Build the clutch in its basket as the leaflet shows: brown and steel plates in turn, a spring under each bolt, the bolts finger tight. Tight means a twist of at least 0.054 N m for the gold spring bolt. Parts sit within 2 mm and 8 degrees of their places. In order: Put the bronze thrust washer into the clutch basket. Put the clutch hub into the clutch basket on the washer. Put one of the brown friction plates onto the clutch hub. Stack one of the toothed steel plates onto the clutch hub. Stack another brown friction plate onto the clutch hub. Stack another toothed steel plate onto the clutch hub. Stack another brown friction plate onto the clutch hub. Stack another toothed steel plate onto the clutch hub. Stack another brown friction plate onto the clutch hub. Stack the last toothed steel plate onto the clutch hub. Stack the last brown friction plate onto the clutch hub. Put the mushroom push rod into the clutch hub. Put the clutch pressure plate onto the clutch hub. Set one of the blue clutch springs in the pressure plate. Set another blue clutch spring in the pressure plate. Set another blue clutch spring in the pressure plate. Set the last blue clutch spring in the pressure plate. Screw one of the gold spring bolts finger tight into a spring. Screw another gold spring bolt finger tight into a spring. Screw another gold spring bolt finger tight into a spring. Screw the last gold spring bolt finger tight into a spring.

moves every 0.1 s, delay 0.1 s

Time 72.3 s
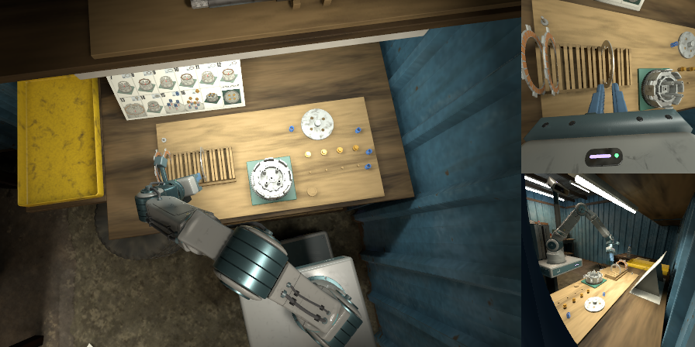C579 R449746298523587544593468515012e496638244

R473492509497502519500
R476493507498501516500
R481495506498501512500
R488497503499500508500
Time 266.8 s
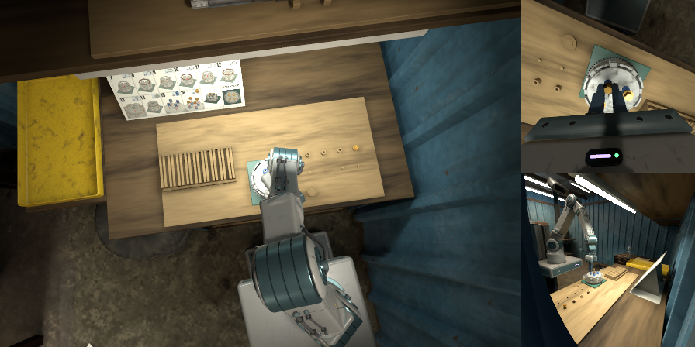C579 R514755296500600498417499445012e510630240

R500500500500499500500
hold
R500500501500497500500
hold
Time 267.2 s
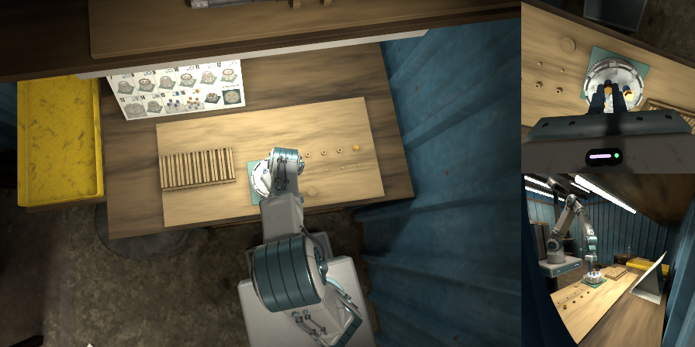C579 R514755296500600498415499447012e510630240

hold
R500500500500500500512
hold
hold
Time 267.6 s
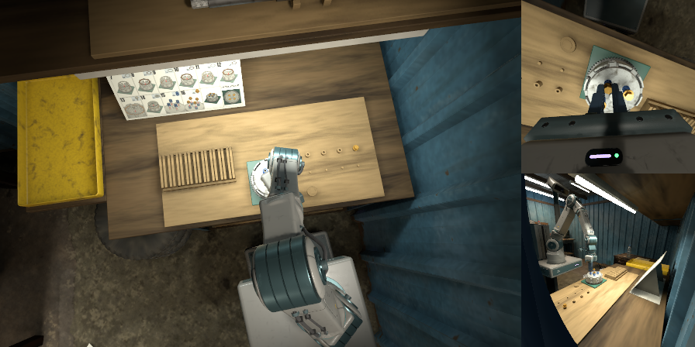C579 R514755296500600497415499447021e510630240

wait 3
R500499500
R501492501500497500500
R503486502500491500500
R510486504500476501500
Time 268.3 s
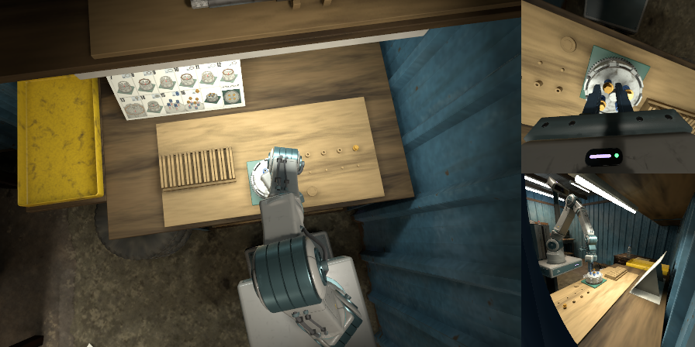C579 R514753296500600498417499444024e511629238

R517490508500461501500
R524496511500452501500
R526501512499448501500
R526504512499447502500
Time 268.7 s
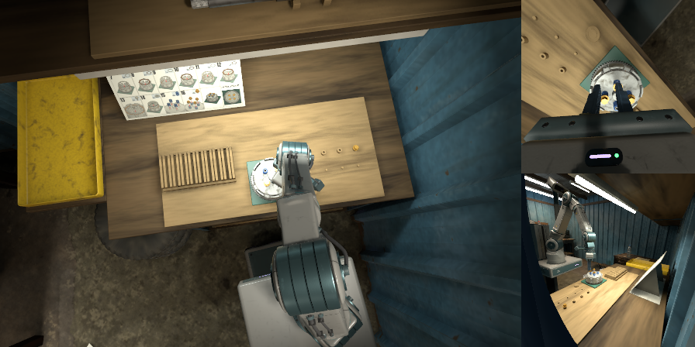C579 R520749299500600498453499412024e518627240

R526505513500447502500
R526506513500447501500
R526506512500447501500
R526507512500447501500
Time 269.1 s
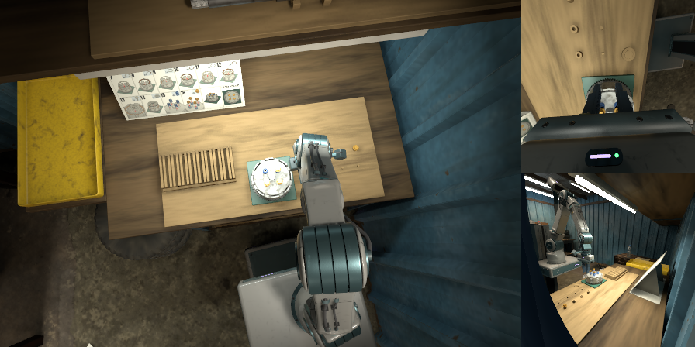C579 R531751304500600499528499404024e526628246

R526507512500448501500
R525508511500448501500
R525508512500447501500
R526508512500447501500
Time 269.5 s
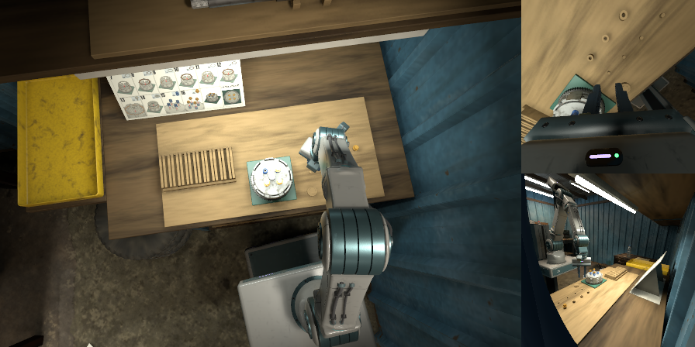C579 R542754309500600499587500450024e535630252

R526508512500447501500
R525508512500447501500
R525508512500447501500
R525509512500448500500
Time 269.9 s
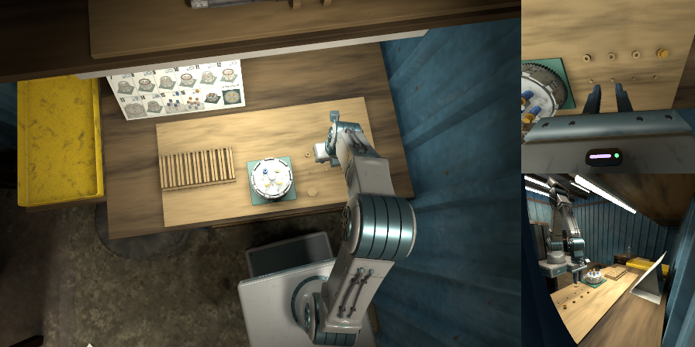C579 R553757315500600499597500525024e546633258

R525509512501448500500
R525509512500447501500
R526508512500447501500
R526508512501447501500
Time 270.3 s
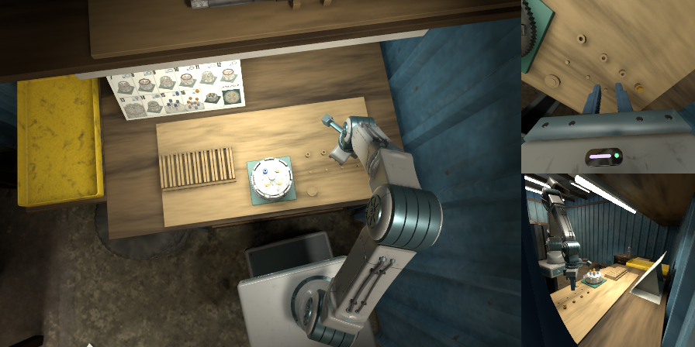C579 R565762320500600499544501590024e562639263

R525508512501448500500
R525508511500448500500
R524507512500450500500
R520505509501460500500
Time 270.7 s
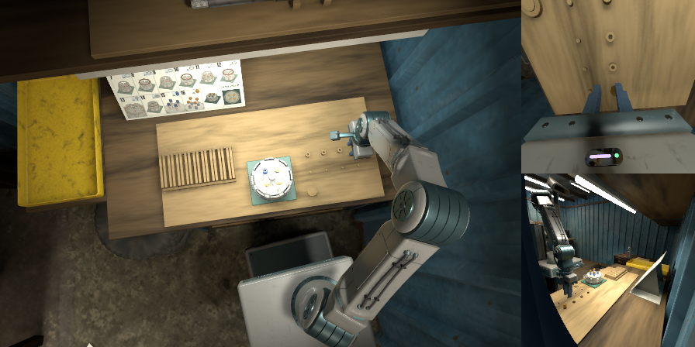C579 R574764325500600499478501598024e572644264

R514503507501472500500
R506501503500485500500
R502500501
R500500500500499500500
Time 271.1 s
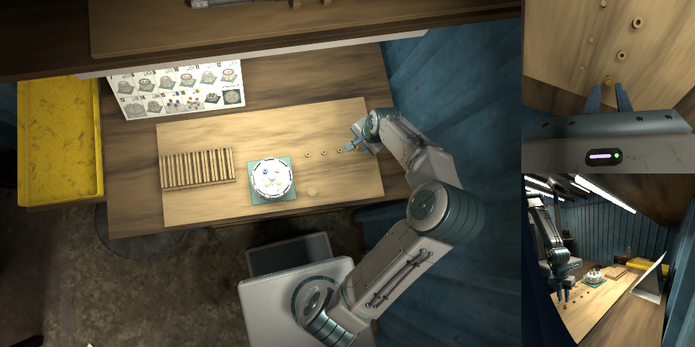C579 R580766328501600500439500579024e580648264

hold
hold
R498508501500501500500
R497515501
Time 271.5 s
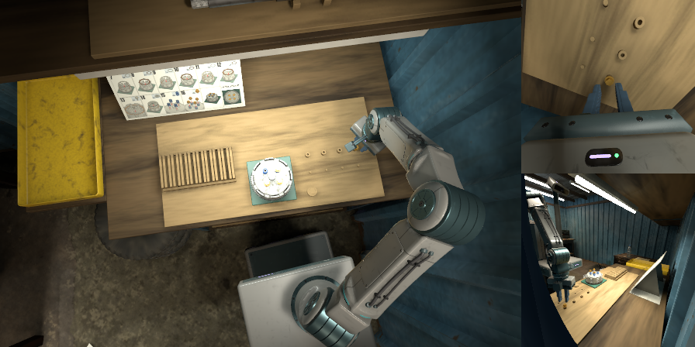C579 R581766328501600500438500578024e580648264

R498517501500501501500
R500513501
R500508500
hold
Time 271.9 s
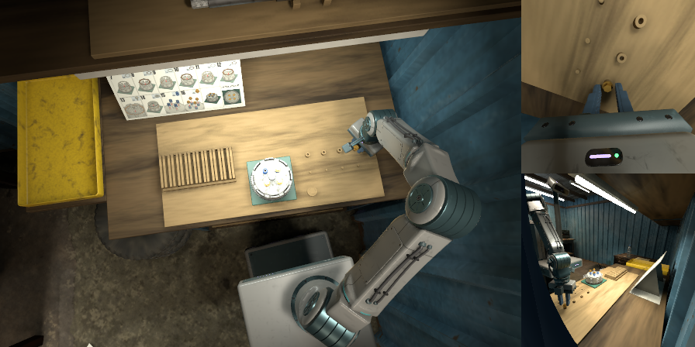C579 R580772328500600500439500579024e581652267

R500500500
R500499500500500500485
hold
R500500500
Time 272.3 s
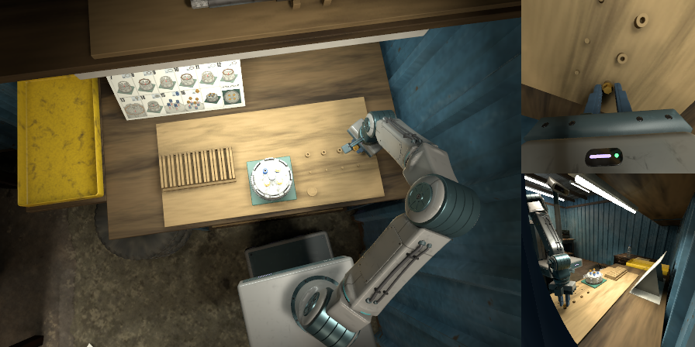C579 R580773328500600500439500579012e581652267

hold
R500498500
R500488500500499500500
R498478500500497500500
R492471497501492500500
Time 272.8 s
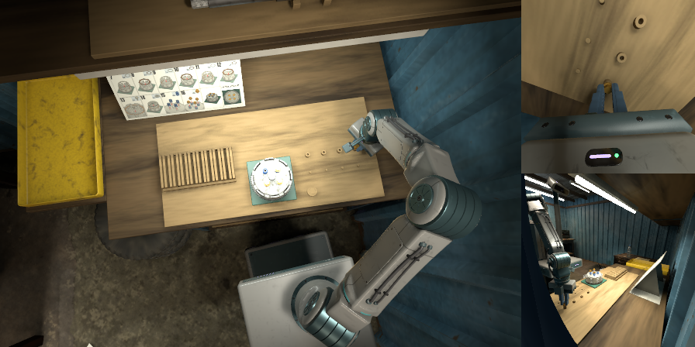C579 R580768328500600500437500578012e581650265

R484471495500485500500
R478472492500481500500
R474475492500481500500
R472477491500481500500
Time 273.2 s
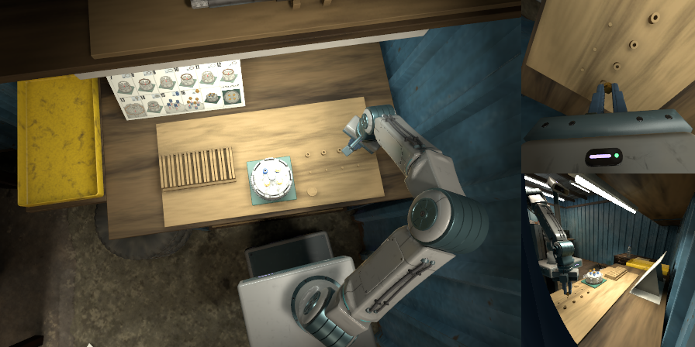C579 R572758326500600500422500563012e578644260

R470479490500481500500
R469481490500480500500
R468483490499480500500
R468484490499481500500
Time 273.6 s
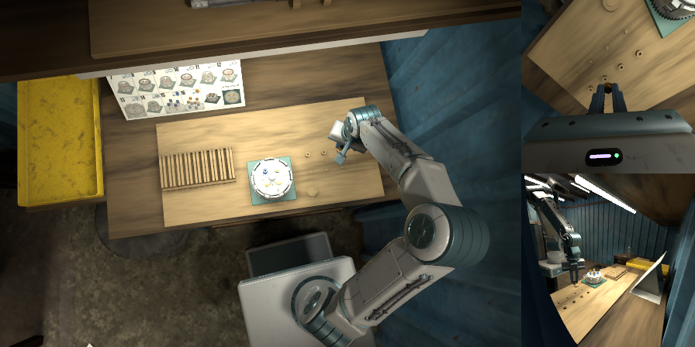C579 R560749322500600501408500538012e574637254

R467485489500481500500
R467486489500481501500
R466488489500481501500
R466490489500481500500
